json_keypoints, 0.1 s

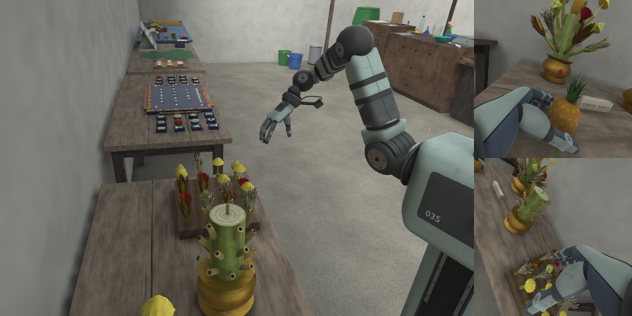R 182 -546 1047, 0 0 -100, 100 0 0, 81, tips 13 -10 103, 18 89 104, 3 90 105, -11 90 102. L 544 149 738, -11 -92 -37, -99 12 -1, 80, tips 13 7 104, 18 -86 105, 3 -86 105, -10 -86 102. Base. Camera 846 237 1513, -48 -74 -47, -85 53 3
{"right": {"points": [182.1, -546.2, 1166.6, 131.5, -546.0, 1046.7, 232.1, -546.0, 1046.5], "thumb": [12.5, -10.3, 103.3], "index": [17.8, 89.0, 104.3], "middle": [3.3, 89.6, 105.3], "ring": [-10.6, 89.9, 102.2]}, "left": {"points": [556.3, 259.5, 782.8, 494.0, 154.6, 738.0, 593.3, 142.9, 738.7], "thumb": [12.6, 6.8, 104.4], "index": [17.6, -85.5, 105.4], "middle": [3.4, -86.1, 105.0], "ring": [-10.4, -85.8, 102.1]}, "base": [0.0, 0.0, 0.000]}

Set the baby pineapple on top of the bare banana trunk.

{"right": {"points": [182.1, -546.2, 1166.5, 131.7, -546.1, 1046.6, 232.3, -546.1, 1046.5]}, "left": {"points": [554.7, 246.3, 777.8, 494.4, 141.1, 733.0, 589.8, 129.9, 733.7], "thumb": [12.6, 2.0, 105.5], "index": [17.6, -83.2, 105.9], "middle": [3.4, -84.2, 104.9], "ring": [-10.4, -81.8, 102.1]}}
